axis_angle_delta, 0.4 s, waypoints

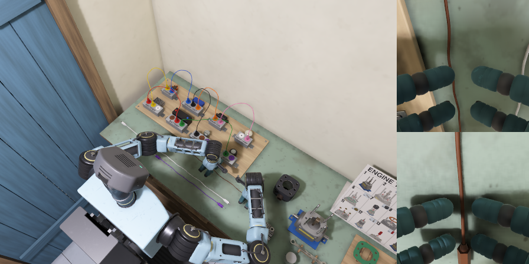R 462 -296 -4, 0 -7 -100, 100 -8 0, 13, tips 19 -15 109, 19 15 109, -19 15 109, -19 -14 109. L 462 -58 43, 1 7 -100, -99 14 0, 12, tips 19 14 109, 19 -14 109, -19 -15 109, -19 15 109. Base. Camera -46 -428 1408, 40 34 -85, 61 -79 -3

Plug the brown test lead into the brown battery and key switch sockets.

right position: 0.0 0.0 -0.4; rotation: 0.02 -0.78 0.63 0.1; gripper: 1.3; thumb: 0.0 0.0 0.0; index: 0.0 0.0 0.1; middle: 0.0 0.0 0.0; ring: 0.0 0.0 0.0
left position: 0.1 0.0 0.1; gripper: 1.2; index: 0.0 0.0 0.0; middle: 0.0 0.0 0.0; ring: 0.0 0.0 0.0
base: 0.0 0.0 0.0
